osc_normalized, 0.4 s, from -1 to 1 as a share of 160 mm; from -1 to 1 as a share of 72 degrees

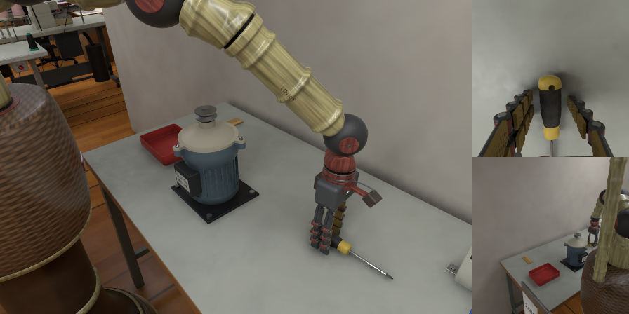R 689 -388 20, 0 0 -100, 94 33 0, 57. Base. Camera 278 -806 623, 33 76 -55, 90 -43 -5

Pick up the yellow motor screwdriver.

[0.002, -0.003, 0.034, 0.001, 0.002, 0.000, 0.76, 0.000, 0.000, 0.000]
